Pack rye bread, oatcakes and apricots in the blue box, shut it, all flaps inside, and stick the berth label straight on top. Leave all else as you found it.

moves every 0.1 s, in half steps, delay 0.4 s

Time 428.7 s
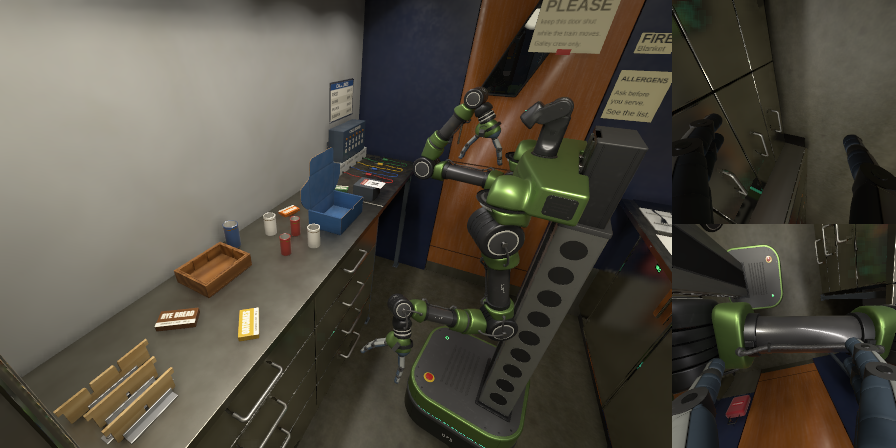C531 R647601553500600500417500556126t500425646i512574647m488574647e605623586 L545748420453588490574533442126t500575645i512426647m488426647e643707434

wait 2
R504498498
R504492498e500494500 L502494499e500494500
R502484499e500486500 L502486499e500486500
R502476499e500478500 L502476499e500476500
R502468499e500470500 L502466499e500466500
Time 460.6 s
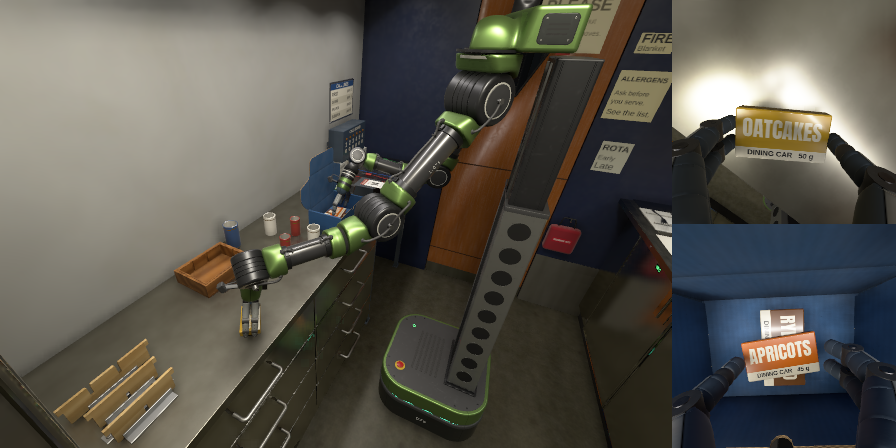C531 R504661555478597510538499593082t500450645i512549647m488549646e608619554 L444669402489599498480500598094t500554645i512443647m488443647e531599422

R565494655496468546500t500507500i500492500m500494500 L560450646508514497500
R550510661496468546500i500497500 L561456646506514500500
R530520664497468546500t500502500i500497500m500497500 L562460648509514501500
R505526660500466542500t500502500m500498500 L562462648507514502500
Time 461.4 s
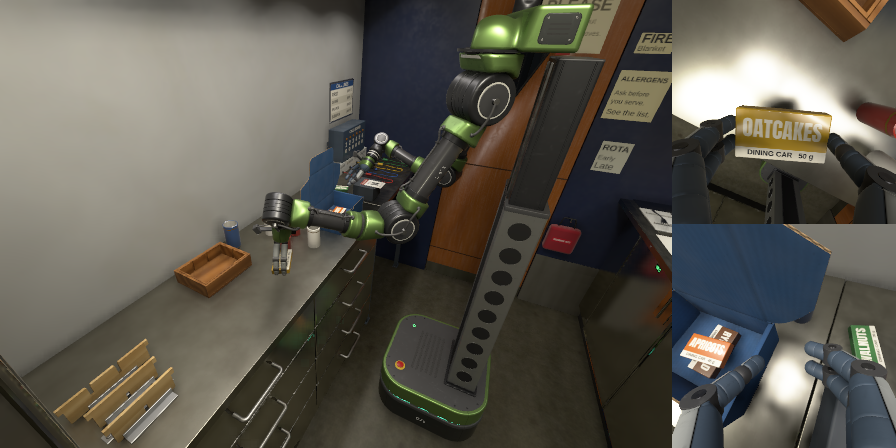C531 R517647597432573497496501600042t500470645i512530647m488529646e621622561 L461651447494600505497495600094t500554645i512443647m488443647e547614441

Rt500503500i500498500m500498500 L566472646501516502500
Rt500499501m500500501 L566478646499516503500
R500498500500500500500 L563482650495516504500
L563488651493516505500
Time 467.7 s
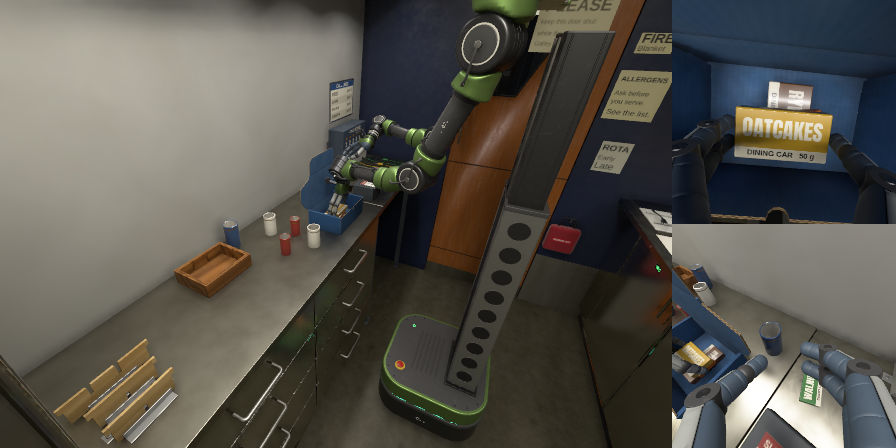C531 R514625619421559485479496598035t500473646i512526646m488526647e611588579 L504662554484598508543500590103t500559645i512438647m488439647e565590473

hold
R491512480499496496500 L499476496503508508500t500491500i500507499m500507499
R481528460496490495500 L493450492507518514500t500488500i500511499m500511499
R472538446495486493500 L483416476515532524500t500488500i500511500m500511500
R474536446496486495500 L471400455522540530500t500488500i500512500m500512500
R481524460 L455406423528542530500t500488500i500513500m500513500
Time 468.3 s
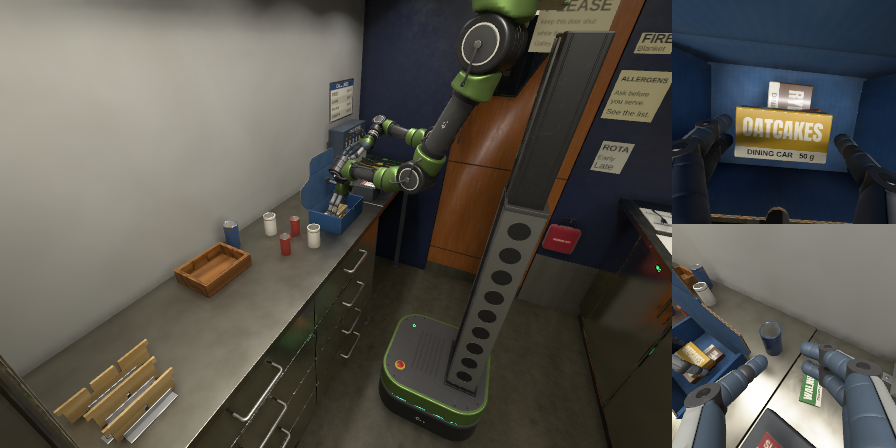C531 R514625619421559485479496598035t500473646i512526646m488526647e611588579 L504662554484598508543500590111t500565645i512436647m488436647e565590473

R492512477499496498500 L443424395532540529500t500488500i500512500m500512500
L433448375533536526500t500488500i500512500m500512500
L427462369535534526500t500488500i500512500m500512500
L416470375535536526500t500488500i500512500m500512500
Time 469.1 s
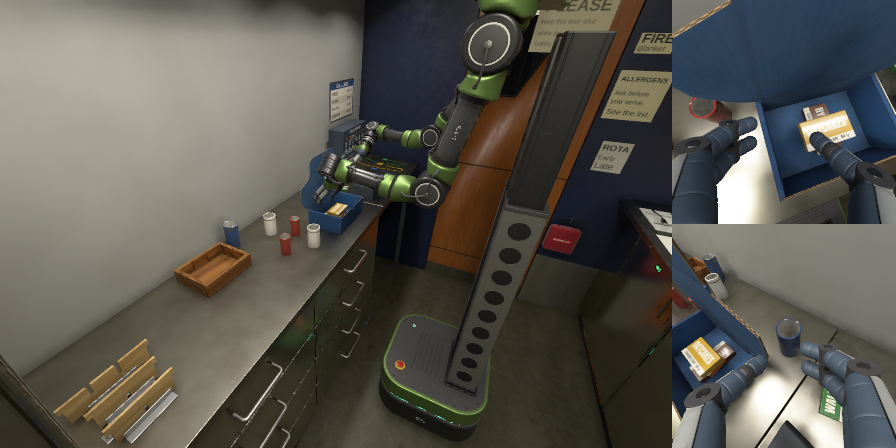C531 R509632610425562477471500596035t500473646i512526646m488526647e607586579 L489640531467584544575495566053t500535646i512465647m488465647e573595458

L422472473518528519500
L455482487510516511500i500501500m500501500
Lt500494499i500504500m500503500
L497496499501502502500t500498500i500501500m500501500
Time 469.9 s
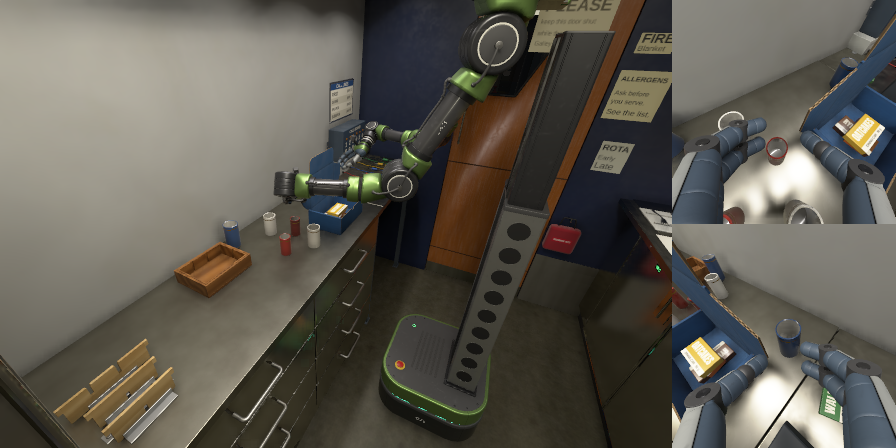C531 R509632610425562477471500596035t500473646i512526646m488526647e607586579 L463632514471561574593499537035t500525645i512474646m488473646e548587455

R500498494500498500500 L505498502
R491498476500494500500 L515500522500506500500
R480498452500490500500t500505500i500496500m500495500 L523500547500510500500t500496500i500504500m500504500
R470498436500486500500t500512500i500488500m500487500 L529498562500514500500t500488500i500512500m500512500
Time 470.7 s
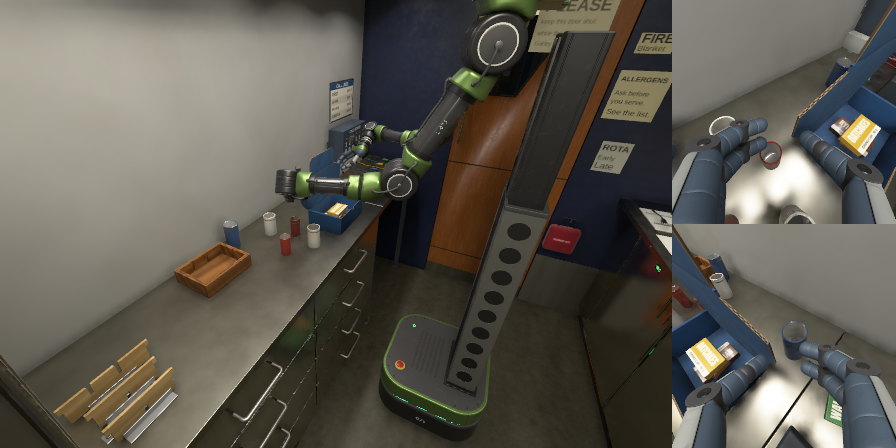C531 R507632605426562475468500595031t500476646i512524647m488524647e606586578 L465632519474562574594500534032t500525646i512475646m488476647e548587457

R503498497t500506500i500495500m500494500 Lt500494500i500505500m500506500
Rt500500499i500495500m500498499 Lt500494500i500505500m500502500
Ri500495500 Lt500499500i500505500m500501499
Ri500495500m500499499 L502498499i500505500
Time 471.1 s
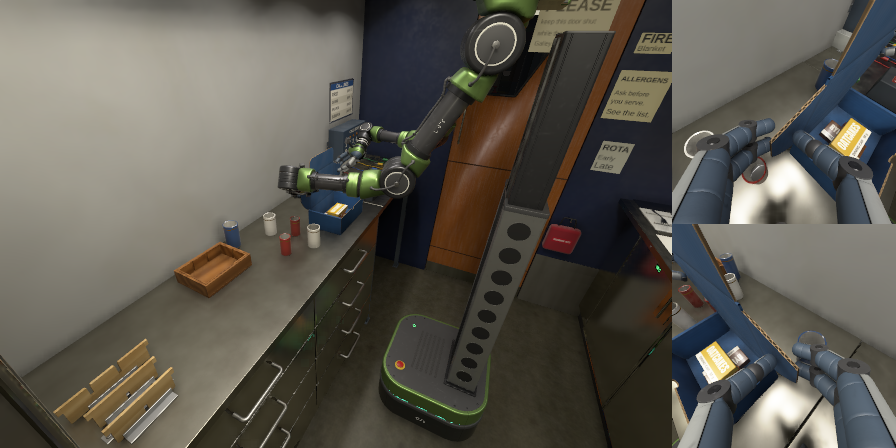C531 R503632598427562471463500593014t500484646i512516647m488515647e604586576 L468632526478562575596500528016t500516646i512483647m488484647e548587459

Ri500495500 Lt500501499i500505500
Ri500495500 Li500505500
Rt500503499i500498499m500497499 Li500505500
Rt500508497i500495497m500492497 Lt500493497i500503498m500505498
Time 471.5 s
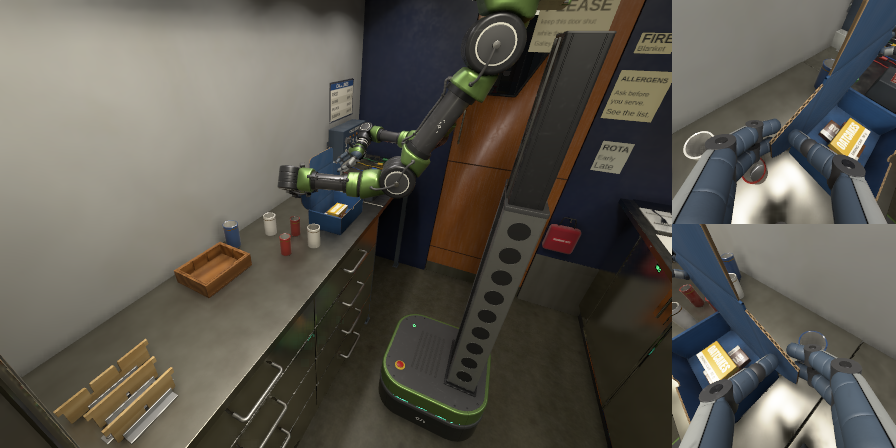C531 R503632598427562471462500593010t500485645i512511647m488514647e604586576 L468632526478562575596500528010t500513646i512489647m488485647e548586460

Rt500513494i500492495m500488495 Lt500488496i500506497m500509497
Rt500513494i500492496m500488495 Lt500484493i500508495m500513495
R504498499500502500500m500488495 L504498499500498500500t500487494
R507498495500512500500t500511496m500489496 L508498497500488500500t500488495i500508496m500512495
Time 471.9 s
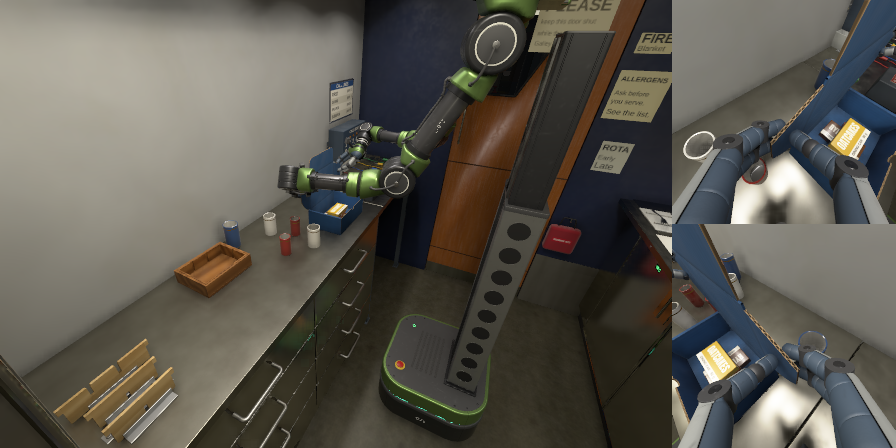C531 R503632598427562471462500593007t500485645i512506646m488514647e604586576 L468632526478562575596500528008t500514646i512494647m488485647e548586460

R511498490500526500500 L514498497500474500500
R519498482500544500500 L524498496501456502500
R523498477500556500500i500493497 L532498495500444500500
R526498471500564500500 L539498496500436500500
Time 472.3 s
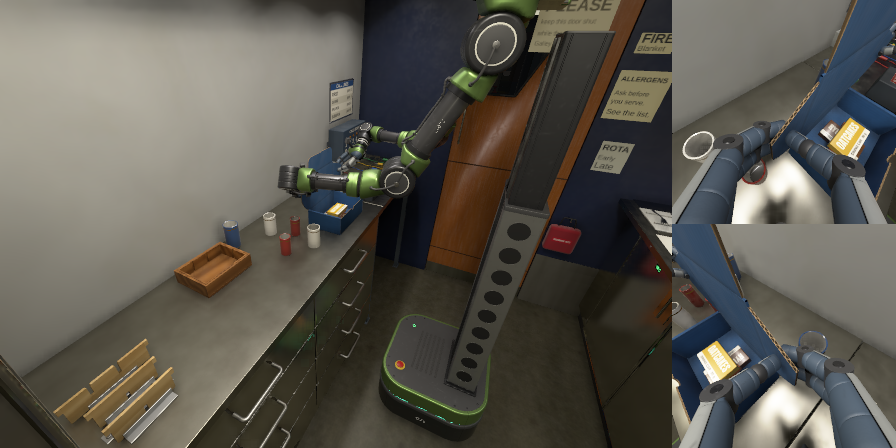C531 R503632598427562471463500593001t500489643i512503644m488511646e604586576 L469632527478562575596500528001t500510644i512496645m488487646e548586460

R524498468500566500500 L539498501500434500500
R521498465500566500500 L541498507501434502500
R518498462501564502500 L542498510501436502500
R515498454499556503500m500488495 L547498517503444501500
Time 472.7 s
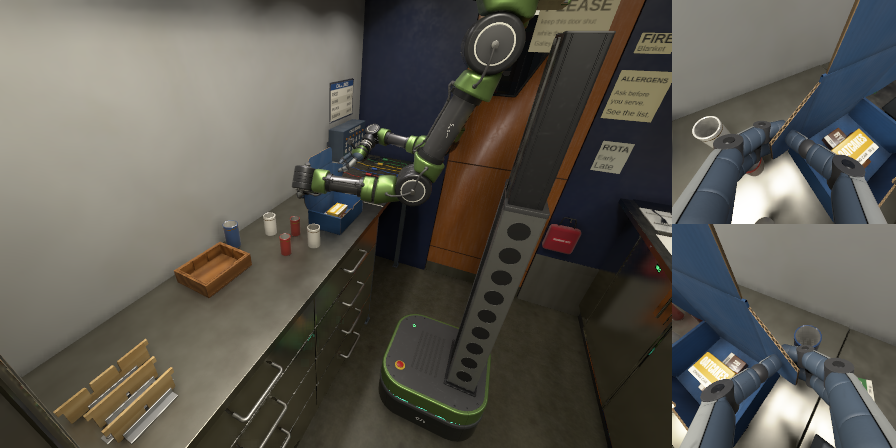C531 R505632596423563489486500599001t500489644i512503645m488512646e613591568 L472632526461562568586500550001t500510644i512496645m488487646e560591457

R510498445499546503500 L547498525503454501500
R502498442499536503500 L546498534503464501500
R493498441501530502500i500491496 L540498541501468502500t500490496i500510496
R485498448501528502500 L533500543500470500500
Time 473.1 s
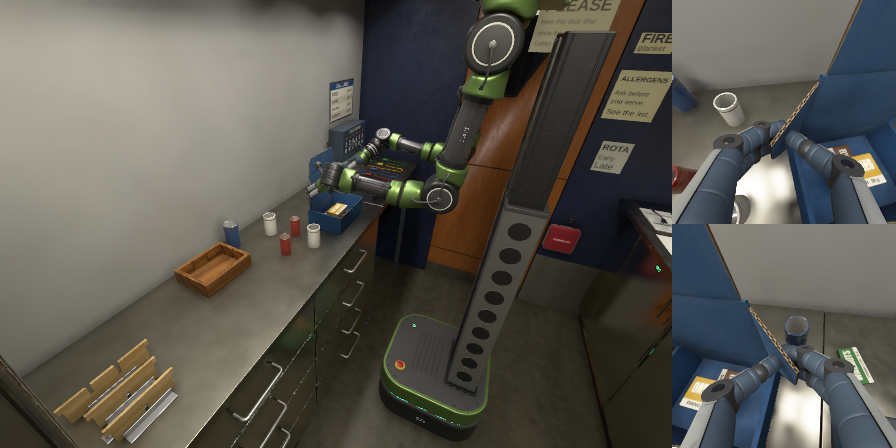C531 R509632591424563518523499597001t500490644i512503645m488512646e628596555 L477632527439563548562501578001t500509644i512496645m488487646e579596454

R481498454501526502500i500489495m500494498 L524498542500474500500i500512495m500506498
R486498467501520502500m500496499 L515498531500482500500
Li500513493m500503499
Ri500486493m500499499
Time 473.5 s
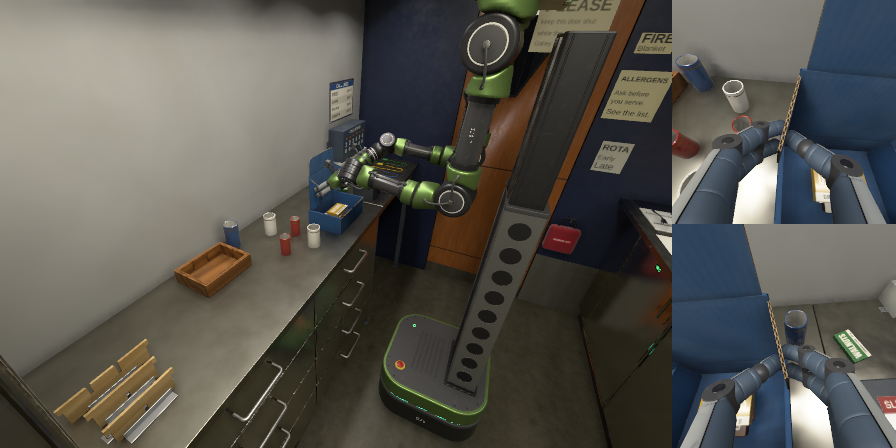C531 R509632583430562534544500590000t500490644i512505645m488507645e636596550 L484632532429562534543500590000t500508644i512494646m488491644e588596450

Lt500489495i500515493m500501500
L504500501500502500500
hold
hold
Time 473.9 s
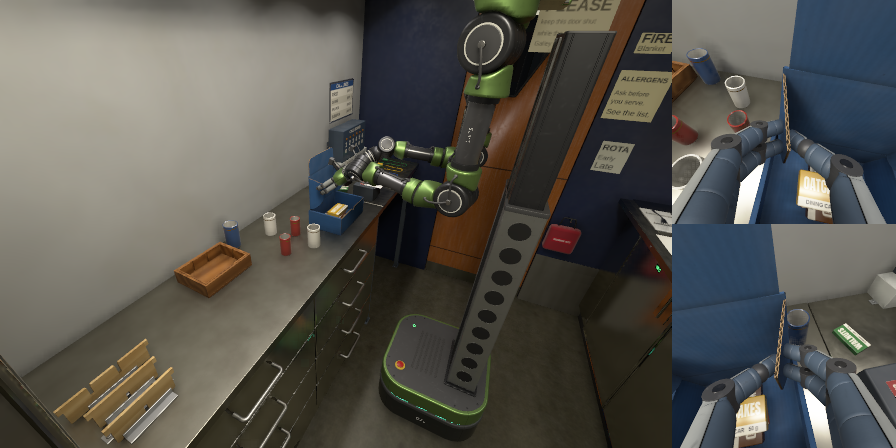C531 R507632578433562542554500584000t500490644i512506646m488505644e638596549 L486632536426562526533500594000t500509645i512493646m488493644e589596450

hold
R508506493505490507500i500485493m500499501 L510506498503510508500
R517512489510482516500 L519512493506516517500
R527520486515478524500 L527522486510522526500
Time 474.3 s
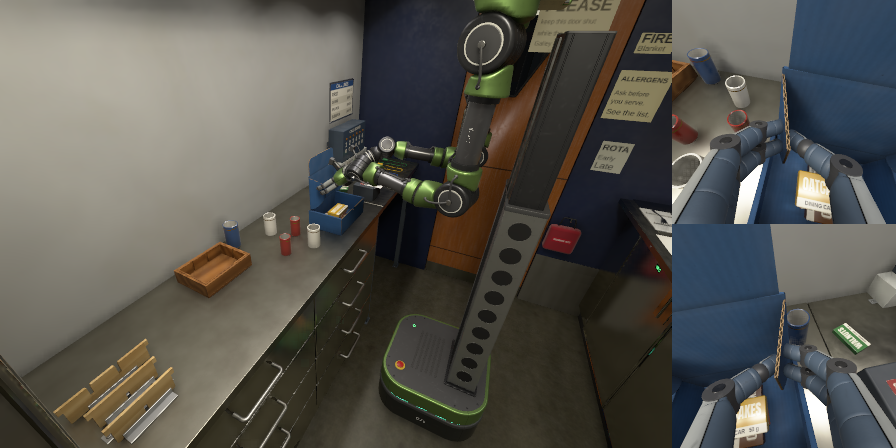C531 R507632578433562542554500584000t500490644i512506645m488506644e638596549 L486632536426561526533500594000t500508645i512492646m488493644e589596450

R533526486517478530500 L532526482512520534500t500490495i500513494m500501500
R532530484518484532500i500486494 L532530482515516535500
R531532485517490534500 L531532485515510535500
R528534488516496532500 L526534484514506533500i500516493
R526536490515498529500 L522534485513504531500
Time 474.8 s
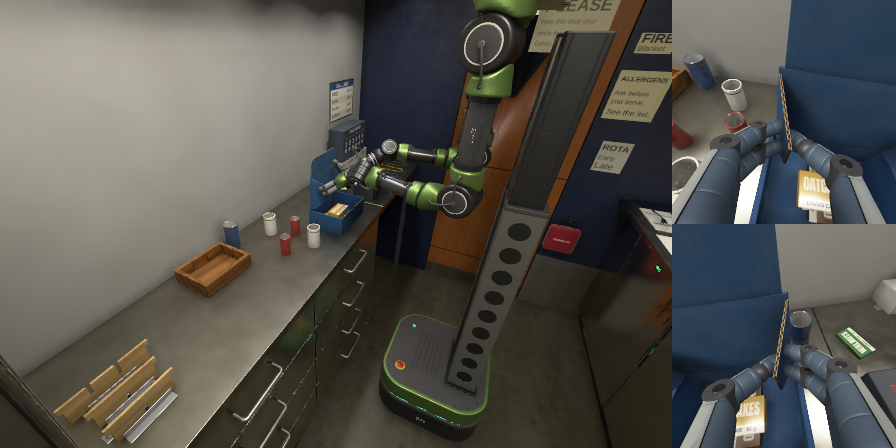C531 R509633577427555540548501588000t500490644i512507645m488505645e642596548 L488633535423555533539499592000t500509645i512492646m488493644e592596447

R523536494516498526500 L521536486513502529500
R521536494514498527500i500484493m500500499 L517536488512502528500
R520538497514498527500 L514538486512502528500i500516492m500499500
R519540500515498529500i500484492 L512538485515502529500
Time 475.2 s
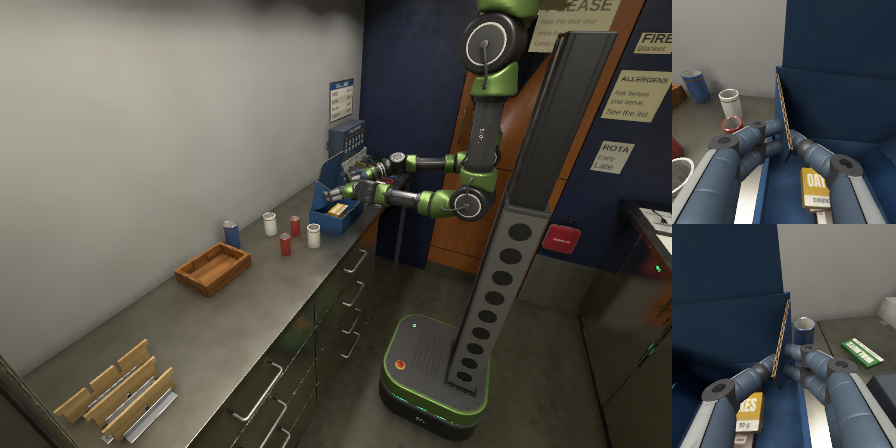C531 R514637575415536540543501590000t500490644i512507645m488505645e649595546 L493637532416536542544499590000t500508645i512491646m488493645e598595443

R517538500515500529500 L509536484515500529500
R516534503514500527500 L507532485512500528500t500491495i500516493m500506497
R510524503511500519500 L503520490509500520500
hold
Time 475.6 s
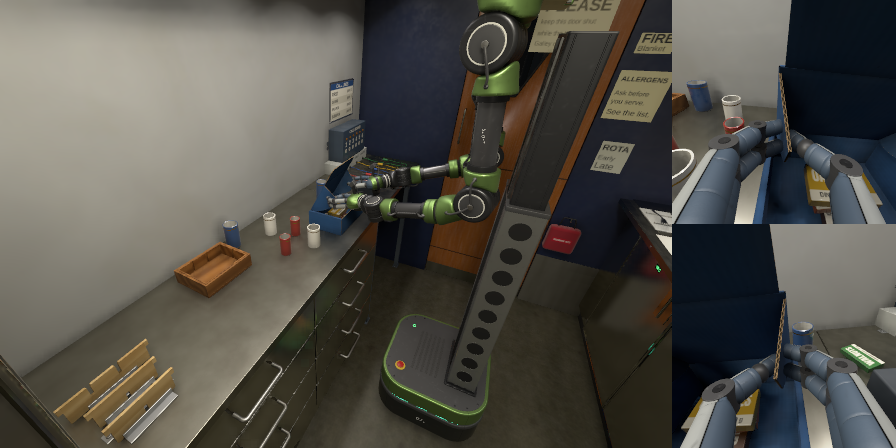C531 R518641574411519541542501591000t500490644i512506645m488506645e650595545 L497642530412519544545500589000t500508644i512492645m488493645e599595442

R500504500503500503500 L500502500502500506500
hold
hold
hold
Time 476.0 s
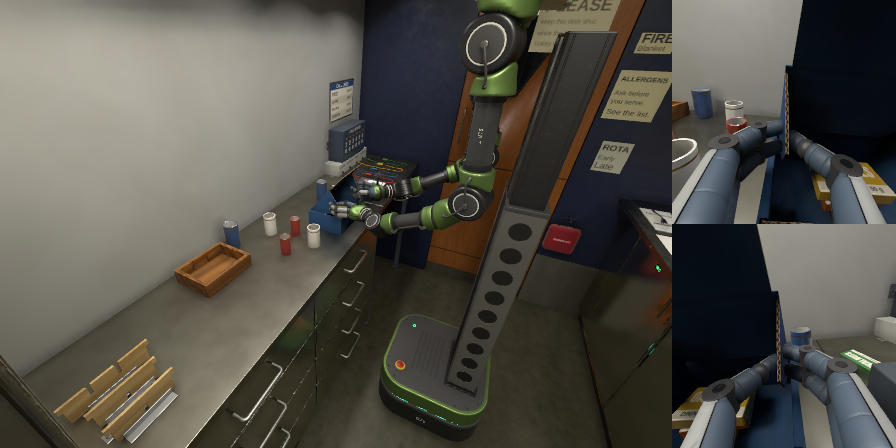C531 R521647574409502542542501591000t500490644i512505644m488506645e646596546 L498647527411503545545500589000t500509644i512493644m488493644e596596444

R500500500500500500500
hold
hold
hold
Rt500509496m500499500
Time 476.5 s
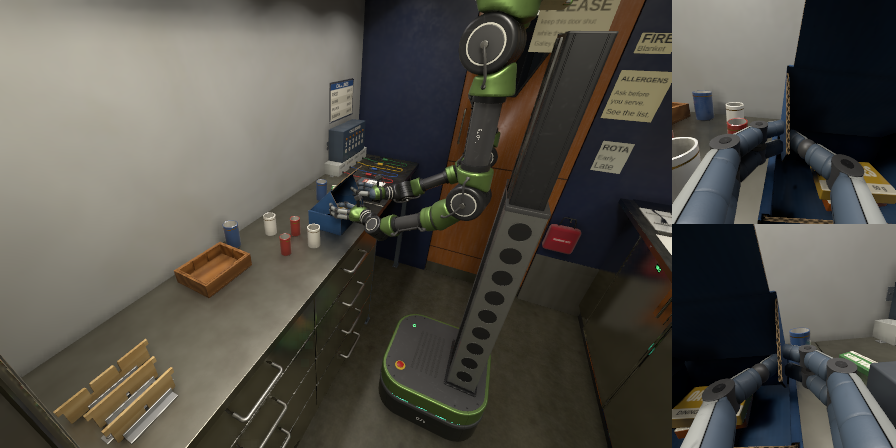C531 R521647575409501542542500591000t500490644i512505644m488507645e646596547 L498647527411500545545500589000t500509644i512494644m488494644e596596445

Rt500504498i500494497
Rt500499500i500501500m500501500
Rt500498500i500502500m500502500
Rt500497500i500503500m500503500
Rt500496500i500503500m500504500
Rt500490501i500512501m500511501
R502498499t500481501i500524501m500520501
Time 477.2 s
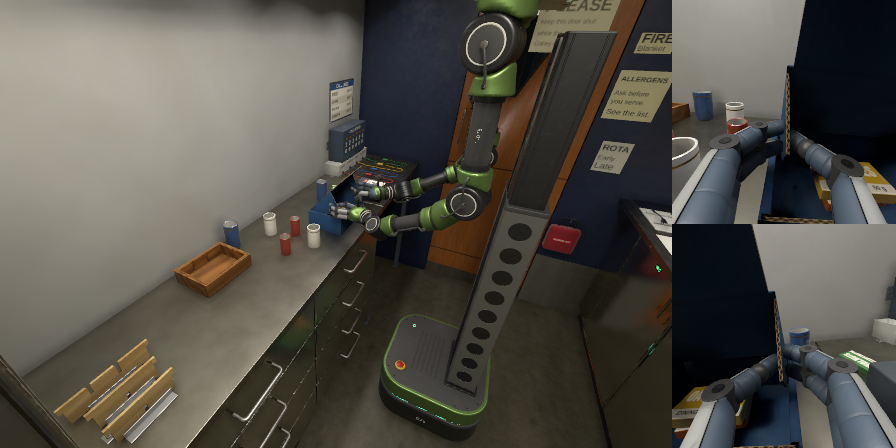C531 R521647575410501543543500590001t500489644i512506644m488508645e646596547 L498647527411500545545500589000t500509644i512494644m488494644e596596445

Rt500482501i500524501m500520501
Ri500515501
hold
Rm500503500
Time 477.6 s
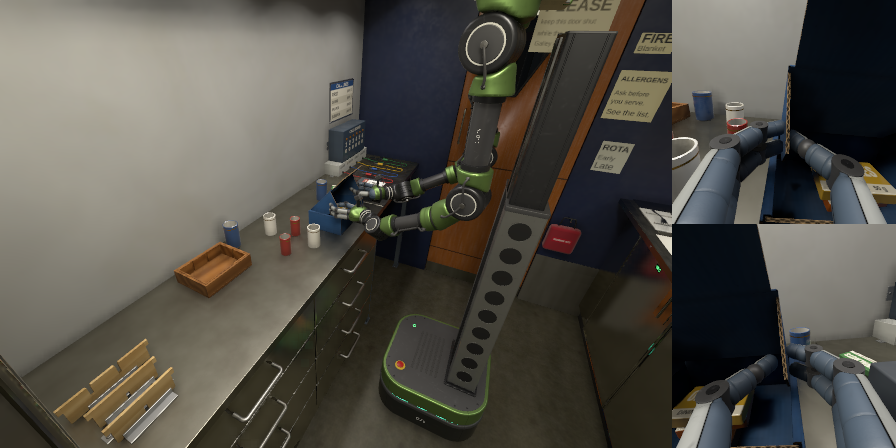C531 R521647575409501542542500591015t500482644i512514645m488515646e646596547 L498647527411500545545500589000t500509644i512494644m488494644e596596445

Rt500499500
R505500496m500501500
R510500492
R524500485
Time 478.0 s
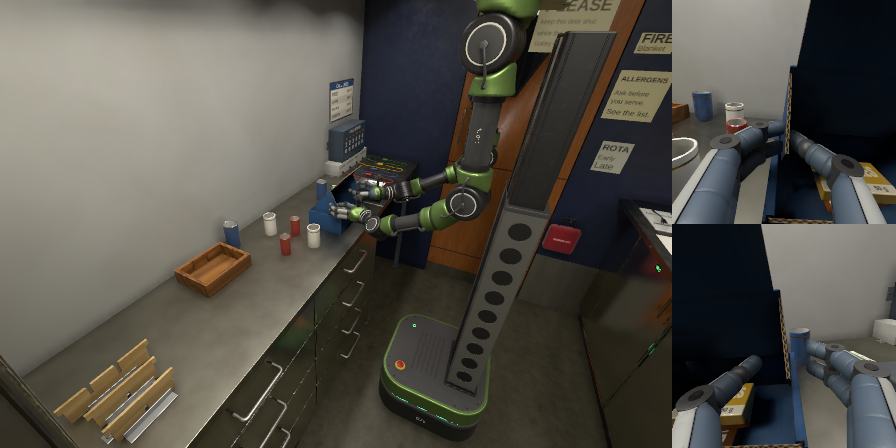C531 R521647575409501542542500591048t500467645i512533646m488532646e646596547 L498647527411500545545500589000t500509644i512494644m488494644e596596445

R541500479 Lt500491496i500513494m500506497
R560500472
R572498465
R564486464510494498500
R545470467522486496500
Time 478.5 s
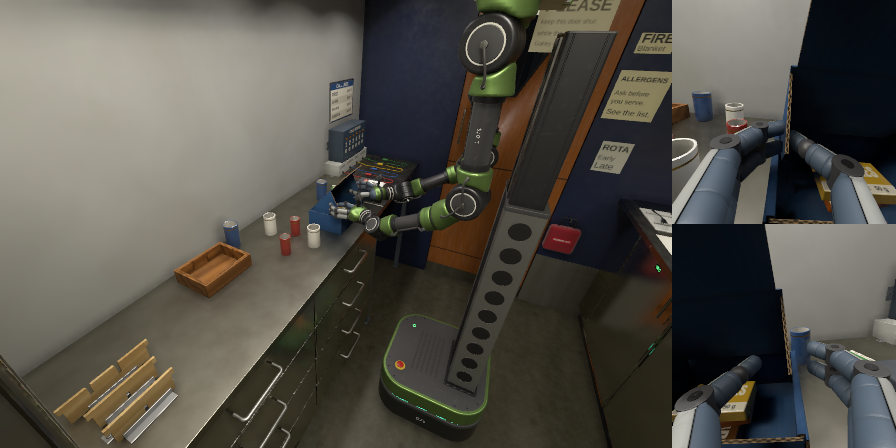C531 R522647574409501542542500591049t500467645i512533646m488533646e647596546 L498647527411500545545500589000t500509644i512494644m488494644e596596445

R528446464538476495500
R524424460552468490500
R521410452561462486500
R520402450565458481500
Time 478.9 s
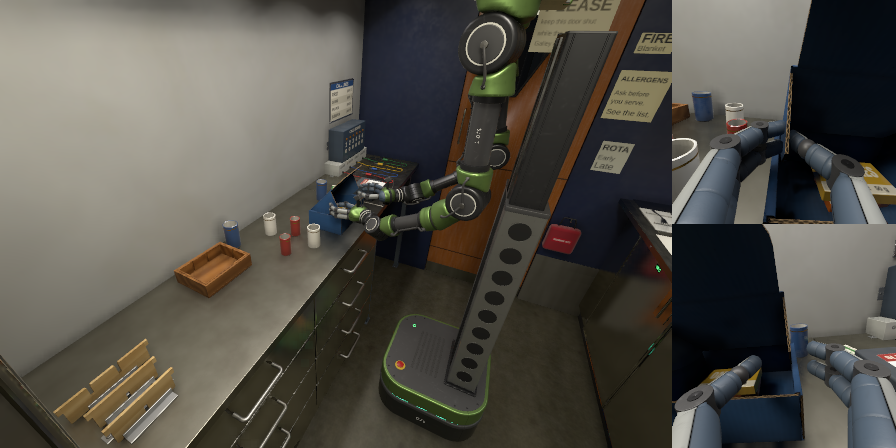C531 R533647568409501542542499591049t500467645i512533646m488533646e657594544 L498647527411500545545500589000t500509644i512494644m488494644e595596445

R509398450570456477500
R496396455573456472500
R480398463577460466500
R464402472579464461500
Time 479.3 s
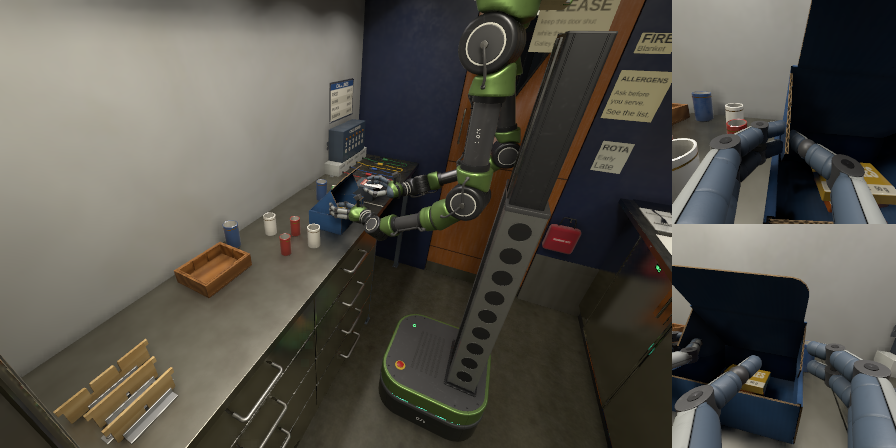C531 R537636561404497526526474593049t500467645i512533646m488533646e667591540 L498647527411500545545500589000t500509644i512494644m488494644e595596445

R446408479582472457500
R427414486584480457500
R412426487583488459500
R404440488582496462500
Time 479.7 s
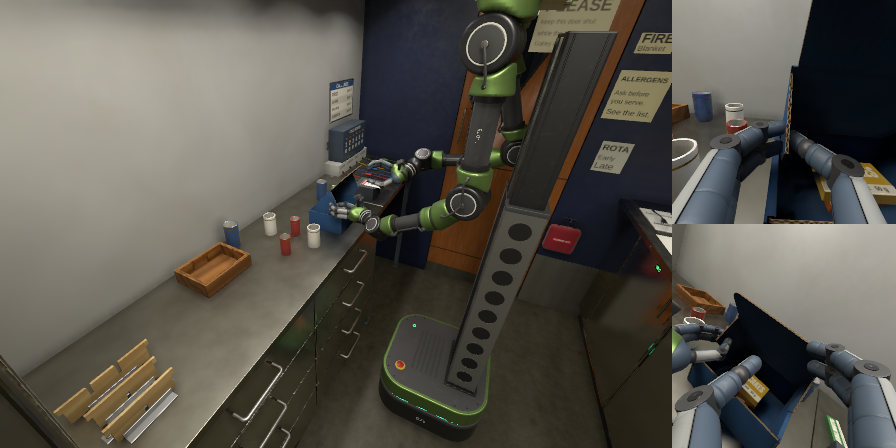C531 R537619552400506501497437578049t500466645i512533646m488533646e672589537 L498647527411500545545500589000t500509644i512494644m488494644e595596445

R413460489569500467500
R433478490554502474500
R461504493534502481500
R487528494519500489500
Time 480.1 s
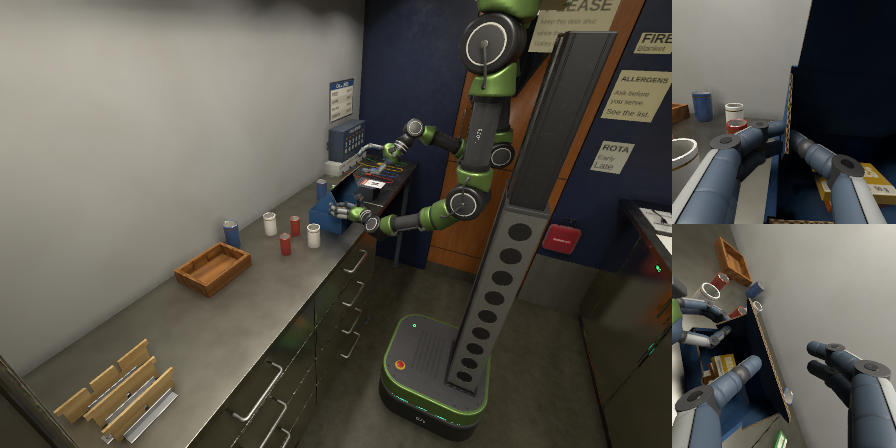C531 R526605549405531495470413538049t500466645i512533646m488533646e656594547 L498647527411500545545500589000t500509644i512494644m488494644e595596445

R507548495506500494500 Lt500491497i500512495m500507497
R515556495501500496500
R519560493500500494500
R522560490499500492500
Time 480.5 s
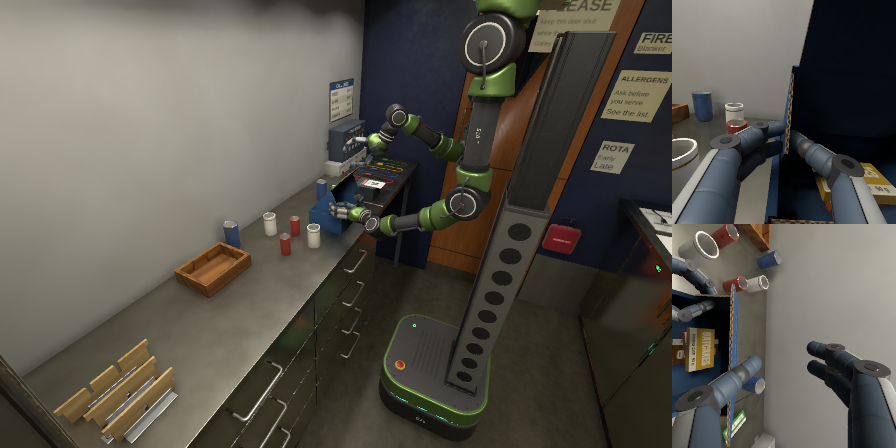C531 R513601547411546509455411508049t500466645i512533646m488533646e633596549 L498647527411500545545500589000t500509644i512495644m488494644e596596445

R520564491498500490500t500497501
R514566493498500488500t500495501
R506566498498500490500t500494501
R496564501499500492500
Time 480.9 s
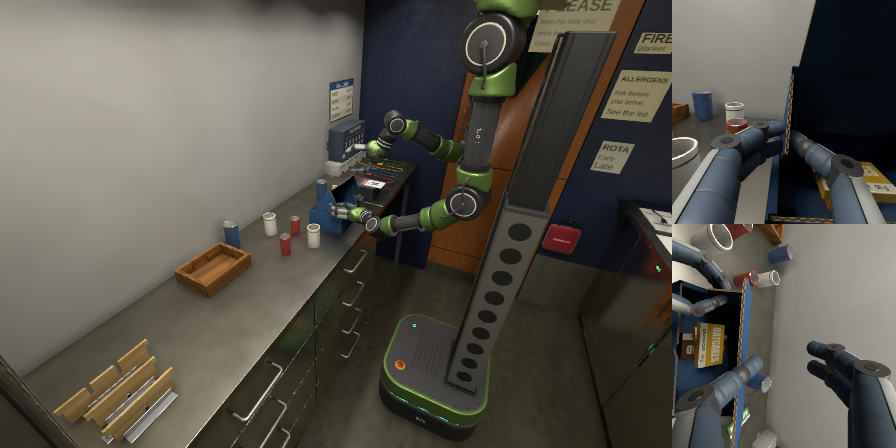C531 R515609546413549510452413505047t500469645i512533646m488533646e635596549 L498647527411500545545500589000t500509645i512495645m488494644e596596445

R488560507t500494501
R480556509
R483542511t500493501
hold
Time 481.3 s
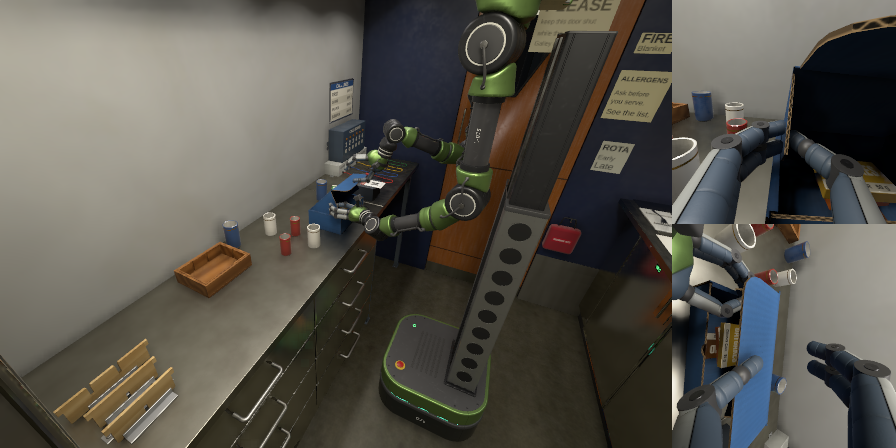C531 R517619545417554510446416506047t500468645i512533646m488533646e637596549 L498647527411500545545500589000t500510645i512495645m488494644e595596445

R506498498t500493501
R520474491499500498500t500495501
R524470489t500496501
R517478494
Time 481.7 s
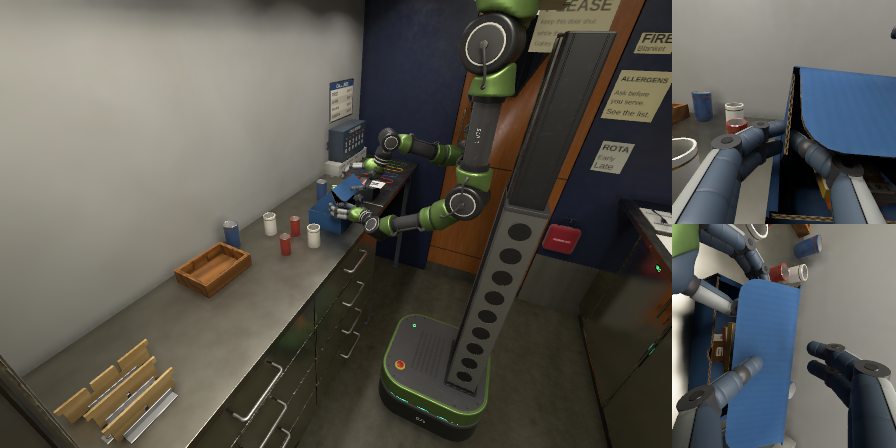C531 R514628546418556510444417506048t500468645i512533646m488533646e635596549 L498647527411500545545500589000t500510645i512495645m488494644e595596445

Rt500498500
R504498499t500499500 Lm500508496
Rt500500501
Rt500501500
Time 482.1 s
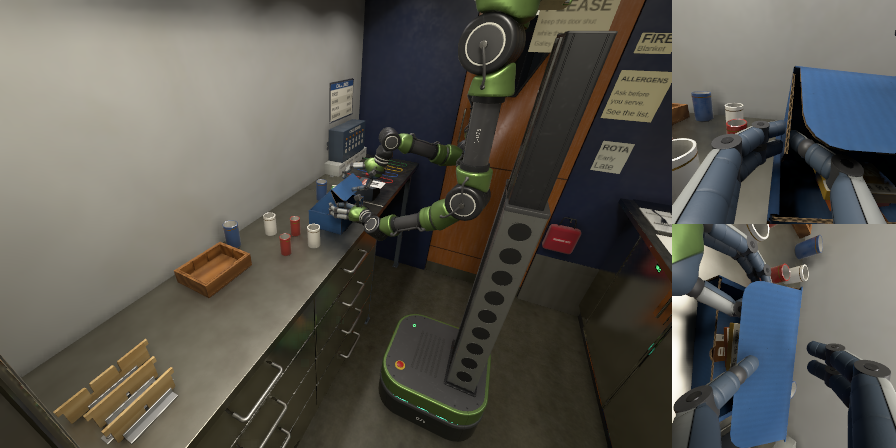C531 R516626545418557510443418506053t500463646i512533646m488533646e636596549 L498647527411500545545500589000t500510645i512495645m488494644e595596445

Lt500494497i500508496m500505497
Lt500498499i500502499m500501499
Rt500501500 Lt500501500i500499500m500499500
Lt500502500i500498500m500498500
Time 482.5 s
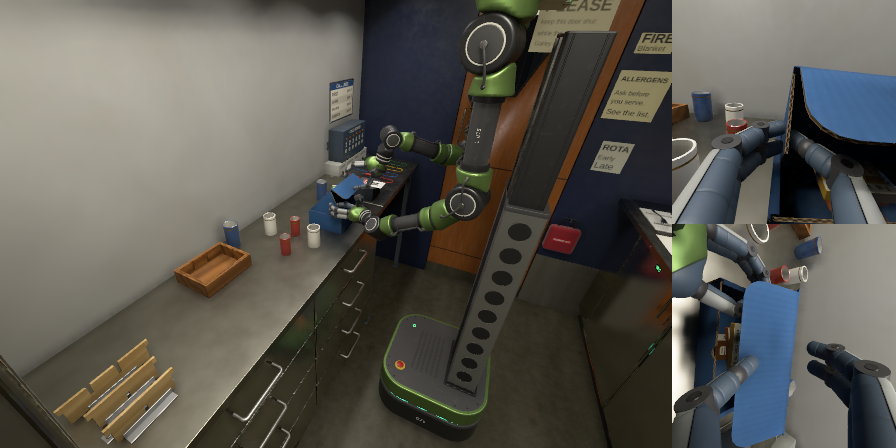C531 R517625545419557510443418506052t500463646i512533646m488533646e636596549 L498647527411500545545500589000t500510645i512495645m488494644e595596445

Lt500504500i500497500m500497500
Lt500506500i500493500m500494500
Lt500514500i500484501m500484502
Rt500500499 Lt500518500i500479501m500480502
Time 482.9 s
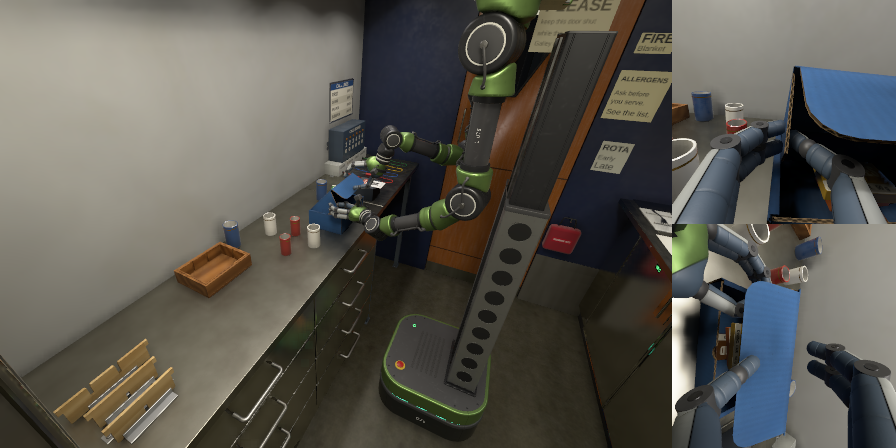C531 R517625545419557510443418506051t500465646i512533646m488533646e636596549 L498647527411500545545500589001t500511645i512493645m488493644e595596445

Li500483501
Lt500508500m500490501
Li500495500
hold
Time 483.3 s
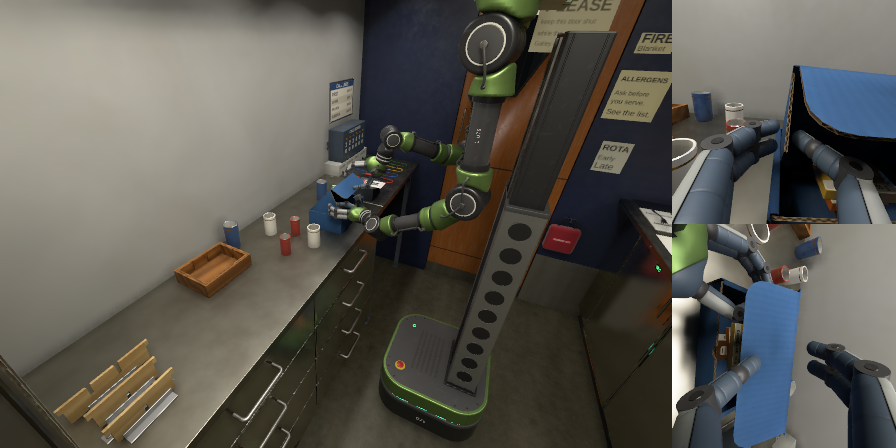C531 R517625545419557510443418506050t500466646i512533646m488533646e636596549 L498647527411500545545500589020t500521645i512483646m488483645e595596445

L504498499
Rt500499501 L509498495m500499500
L519498489
L536500481
L552500475
